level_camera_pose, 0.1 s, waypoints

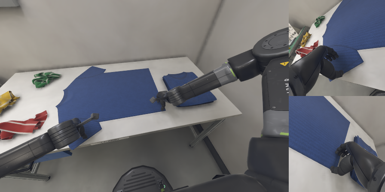R 110 532 404, 0 100 0, -20 0 98, 50, tips 15 15 124, 21 80 125, 4 79 125, -12 80 122, -28 82 109. L -313 530 222, 0 100 0, 66 0 -75, 50, tips 15 -14 124, 21 -79 125, 4 -79 125, -12 -80 122, -27 -82 109. Base. Head -12 45. Camera 1364, 1 74 67, 100 -1 0
R527633351500600500480500598050t500500500i500500500m500500500r500500500l500500500 L422633305500600500566500425050t500500500i500500500m500500500r500500500l500500500 B500500500 E500500

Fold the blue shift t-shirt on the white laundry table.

R527635351500600500479500598050 L422635306500600500566500425049 E500503
